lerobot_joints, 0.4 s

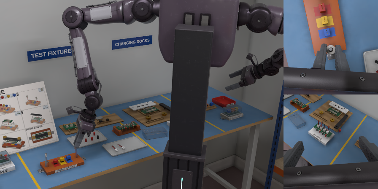R joints 1 82 -43 120 -20 21 -158, 347 -154 280, 21 83 -52, 97 -10 22, 110. L joints -16 83 -97 105 14 -41 27, -103 475 87, -19 33 -92, 87 50 0, 16. Torso joints 930. Base. Camera -1461 -111 922, 90 20 -38, 23 -97 2
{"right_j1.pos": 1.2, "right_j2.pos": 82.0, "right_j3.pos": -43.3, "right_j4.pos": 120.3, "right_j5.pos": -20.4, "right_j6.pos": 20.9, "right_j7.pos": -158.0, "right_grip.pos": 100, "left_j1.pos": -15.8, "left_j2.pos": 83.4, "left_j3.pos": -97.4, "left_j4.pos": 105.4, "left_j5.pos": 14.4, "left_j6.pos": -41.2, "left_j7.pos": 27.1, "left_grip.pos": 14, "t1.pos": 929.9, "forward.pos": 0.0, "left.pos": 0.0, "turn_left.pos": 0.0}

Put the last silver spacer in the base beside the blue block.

{"right_j1.pos": 1.2, "right_j2.pos": 82.0, "right_j3.pos": -43.3, "right_j4.pos": 120.3, "right_j5.pos": -20.4, "right_j6.pos": 20.9, "right_j7.pos": -158.0, "right_grip.pos": 100, "left_j1.pos": -15.8, "left_j2.pos": 82.7, "left_j3.pos": -97.4, "left_j4.pos": 104.7, "left_j5.pos": 14.3, "left_j6.pos": -41.1, "left_j7.pos": 27.2, "left_grip.pos": 8, "t1.pos": 929.9, "forward.pos": 0.0, "left.pos": 0.0, "turn_left.pos": 0.0}
